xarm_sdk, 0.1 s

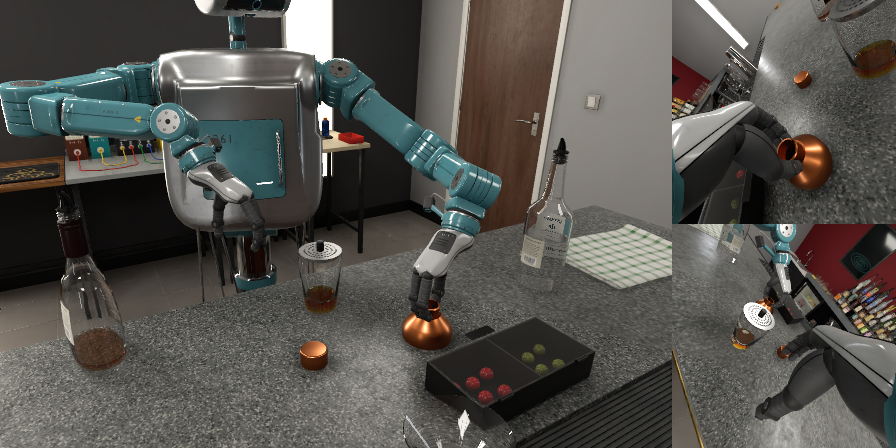R 443 12 160, 1 4 -100, 63 77 4, 85, tips 15 -3 125, 21 97 126, 4 96 126. L 554 339 60, 0 0 -100, -71 71 0, 30, tips 15 -23 124, 21 -68 125, 4 -68 126. Base. Camera 1238 104 496, -92 10 -37, 11 99 0
right.set_servo_cartesian([443.2, 12.2, 160.0, 177.9, -1.0, 140.8])
right.set_gripper_position(750)
right.move_thumb(15.3, -3.3, 124.5)
right.move_index(21.3, 96.5, 125.9)
right.move_middle(3.6, 96.3, 125.6)
left.set_servo_cartesian([554.1, 339.2, 60.5, -179.9, 0.0, -135.1])
left.set_gripper_position(267)
left.move_thumb(15.4, -22.8, 124.4)
left.move_index(20.7, -68.3, 125.3)
left.move_middle(3.7, -67.7, 125.8)
base.move(0.0, 0.0, 0.0)

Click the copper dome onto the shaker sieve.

right.set_servo_cartesian([435.4, -40.1, 145.0, 179.4, -0.5, 142.8])
right.move_thumb(15.4, -3.2, 124.6)
right.move_index(21.3, 96.6, 125.9)
right.move_middle(3.7, 96.5, 125.6)
left.set_servo_cartesian([554.1, 339.2, 69.5, -180.1, 0.0, -135.1])
left.set_gripper_position(125)
left.move_thumb(18.4, -54.8, 113.4)
left.move_index(20.7, -48.3, 118.3)
left.move_middle(4.7, -55.7, 120.8)
base.move(0.0, 0.1, 0.0)
